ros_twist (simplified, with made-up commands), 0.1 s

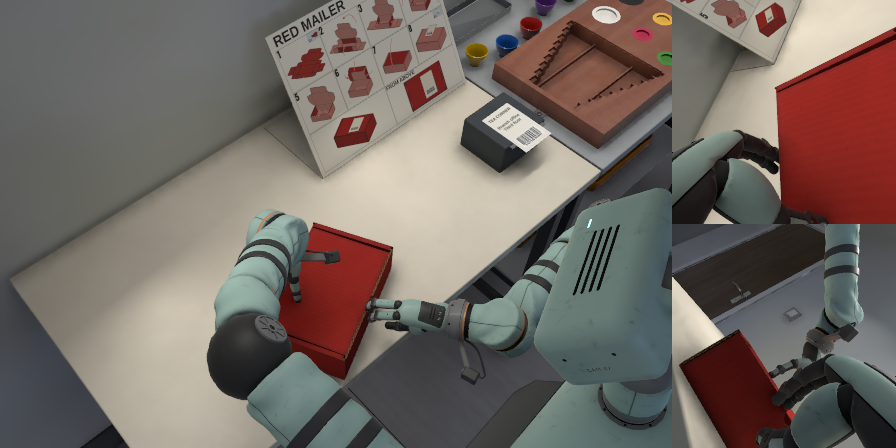R 419 -28 62, 66 21 -73, 59 46 66, 28, tips 13 21 104, 18 58 105, 4 65 106. L 575 32 75, -22 15 -96, -79 55 27, 63, tips 20 -7 105, 18 -82 105, 3 -82 105. Base. Camera 55 438 1116, 42 -42 -80, -72 -70 -1

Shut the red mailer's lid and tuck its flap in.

right_twist: {linear: {x: 0.000, y: 0.000, z: 0.000}, angular: {x: 0.00, y: 0.00, z: 0.00}}
right_gripper: {position: 0.024}
right_thumb: {thumb_x: 0.000, thumb_y: 0.000, thumb_z: 0.000}
right_index: {index_x: 0.000, index_y: 0.000, index_z: 0.000}
right_middle: {middle_x: 0.000, middle_y: -0.013, middle_z: 0.001}
left_twist: {linear: {x: -0.004, y: -0.001, z: 0.001}, angular: {x: -0.10, y: -0.16, z: 0.00}}
left_gripper: {position: 0.048}
left_thumb: {thumb_x: -0.015, thumb_y: 0.032, thumb_z: 0.007}
left_index: {index_x: 0.000, index_y: 0.000, index_z: 0.000}
left_middle: {middle_x: 0.000, middle_y: 0.000, middle_z: 0.000}
cmd_vel: {linear: {x: 0.000, y: 0.000}, angular: {z: 0.00}}
